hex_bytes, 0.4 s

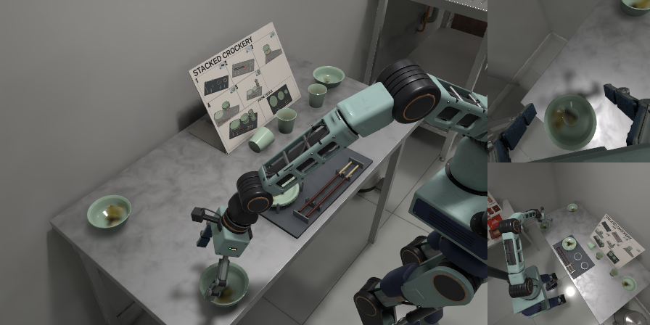R -111 949 631, -43 90 -7, -17 -1 99, 138. Base. Camera 1041, -1 69 73, 100 2 0

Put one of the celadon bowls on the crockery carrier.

6AF77B79D800800800000800800800
